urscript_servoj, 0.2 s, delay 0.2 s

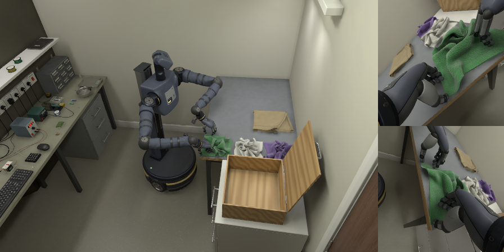R joints 67 61 -73 97 101 -58 -40, 526 -238 16, 1 0 -100, 37 93 0, 36, tips 15 21 124, 21 73 125, 4 72 125, -13 73 122, -27 75 109. L joints 87 9 -101 108 48 -92 111, 473 -47 17, 1 0 -100, -99 -15 -1, 37, tips 14 -21 124, 21 -72 125, 4 -73 125, -12 -73 121, -28 -75 109. Torso joints 590. Base. Camera 1193 -1454 1517, -40 63 -67, 87 49 -7
servoj([1.1616, 1.0585, -1.2673, 1.6999, 1.7652, -1.0099, -0.7012]) # right
rq_move(159) # right
set_thumb([0.015, 0.021, 0.124]) # right
set_index([0.021, 0.073, 0.125]) # right
set_middle([0.004, 0.072, 0.125]) # right
set_ring([-0.013, 0.073, 0.122]) # right
set_little([-0.027, 0.075, 0.109]) # right
servoj([1.5199, 0.1561, -1.7710, 1.8806, 0.8419, -1.6098, 1.9339]) # left
rq_move(157) # left
set_thumb([0.014, -0.021, 0.124]) # left
set_index([0.021, -0.072, 0.125]) # left
set_middle([0.004, -0.073, 0.125]) # left
set_ring([-0.012, -0.073, 0.121]) # left
set_little([-0.028, -0.075, 0.109]) # left
set_torso([0.590])
set_base([0.000, 0.000, 0.0000])

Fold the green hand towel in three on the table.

servoj([1.1581, 1.0571, -1.2696, 1.6957, 1.7668, -1.0101, -0.7049]) # right
rq_move(152) # right
set_thumb([0.015, 0.019, 0.125]) # right
set_index([0.021, 0.073, 0.126]) # right
set_middle([0.003, 0.074, 0.126]) # right
servoj([1.5272, 0.1425, -1.7557, 1.8550, 0.8603, -1.6138, 1.9132]) # left
rq_move(156) # left
set_thumb([0.014, -0.021, 0.125]) # left
set_base([0.000, 0.000, -0.0003])
